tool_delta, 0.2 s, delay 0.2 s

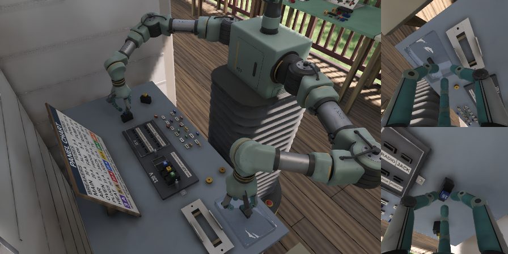R -335 825 997, 1 100 0, -60 1 80, 28, tips 0 -22 147, 19 11 147, -19 11 147. L 143 741 421, -1 100 0, -85 -1 -53, 27, tips 0 22 147, 19 -11 147, -19 -11 147. Base. Camera 901, 0 69 72, 100 1 0

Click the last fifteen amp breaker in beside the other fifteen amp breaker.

R501499513500500497499t500500500i500500500m500500500 L500500500500500500499t500500500i500500500m500500500 B500500500
